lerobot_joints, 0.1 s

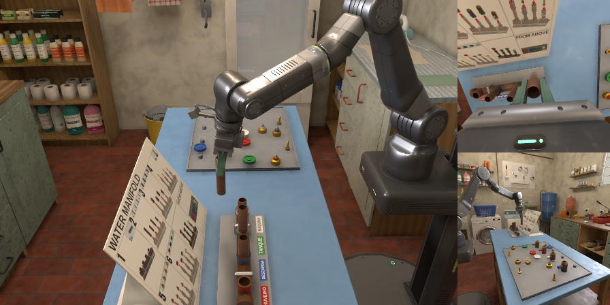R joints -27 43 65 -6 64 34, 649 205 210, 17 -2 -99, -8 -100 1, 24. Torso joints 496. Base. Camera 602 1077 791, 2 -85 -52, -100 -1 -3
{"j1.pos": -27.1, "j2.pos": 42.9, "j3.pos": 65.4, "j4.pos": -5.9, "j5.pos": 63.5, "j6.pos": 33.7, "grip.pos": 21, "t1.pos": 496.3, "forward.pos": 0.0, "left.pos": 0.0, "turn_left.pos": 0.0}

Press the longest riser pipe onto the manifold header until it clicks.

{"j1.pos": -31.7, "j2.pos": 44.3, "j3.pos": 61.8, "j4.pos": -5.8, "j5.pos": 66.2, "j6.pos": 37.2, "grip.pos": 0, "t1.pos": 496.3, "forward.pos": 0.0, "left.pos": 0.0, "turn_left.pos": 0.0}
